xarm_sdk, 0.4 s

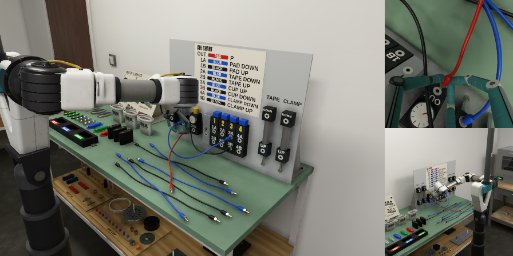R 692 -20 109, 48 -14 -87, -3 98 -18, 7, tips 0 -15 198, 5 6 198, -3 6 198. Base. Camera -223 -933 668, 67 63 -38, 69 -72 1
arm.set_servo_cartesian([691.7, -19.9, 108.8, -168.5, 27.8, -173.0])
arm.set_gripper_position(35)
arm.move_thumb(0.0, -14.9, 198.2)
arm.move_index(5.3, 6.5, 197.5)
arm.move_middle(-2.8, 6.1, 197.6)
base.move(0.0, 0.0, 0.0)

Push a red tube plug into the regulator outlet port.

arm.set_servo_cartesian([707.4, -19.3, 107.6, -168.4, 29.2, -174.4])
arm.set_gripper_position(112)
arm.move_thumb(0.0, 8.4, 189.9)
arm.move_index(-17.9, -10.4, 185.1)
arm.move_middle(20.9, -11.9, 183.7)
